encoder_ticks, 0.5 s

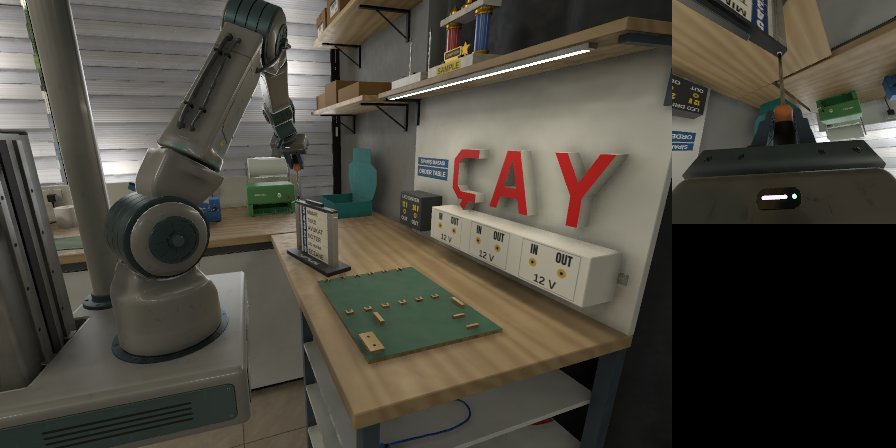R joints -33 31 43 91 -49 27 37, 360 606 1201, 30 61 -73, -89 45 1, 27. Torso joints 607. Base. Camera 193 -513 1285, 25 93 -25, 96 -27 -2
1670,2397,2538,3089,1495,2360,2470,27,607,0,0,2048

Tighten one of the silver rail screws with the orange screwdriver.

1542,2382,2417,3066,1440,2430,2678,17,606,0,0,2048
